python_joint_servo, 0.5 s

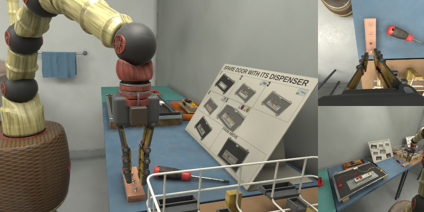R joints 52 30 19 64 0 67 33, 465 -563 24, 0 0 -100, 100 9 0, 17. Torso joints 80. Camera 431 -1037 301, 17 95 -25, 99 -17 2
arm.servo_j([0.915, 0.531, 0.324, 1.116, 0.001, 1.166, 0.568])
arm.gripper.move(0.017)
torso.move(0.080)

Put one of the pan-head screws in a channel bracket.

arm.servo_j([0.914, 0.545, 0.342, 1.123, 0.001, 1.128, 0.577])
